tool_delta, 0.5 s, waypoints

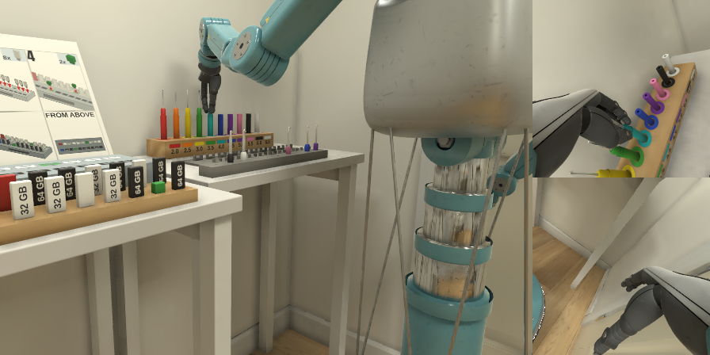R 533 392 1109, 0 100 1, -61 -1 79, 96, tips 15 -12 123, 21 106 124, 4 106 125. L -157 37 1188, -1 100 3, 36 3 -93, 6, tips 15 -37 124, 25 -58 125, 6 -57 125. Base. Camera 962, 0 19 98, 100 -2 0

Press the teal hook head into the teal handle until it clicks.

R500500500501500501500t500500500 L511510434500500501515t500508499i500493500m500492500 B500500500
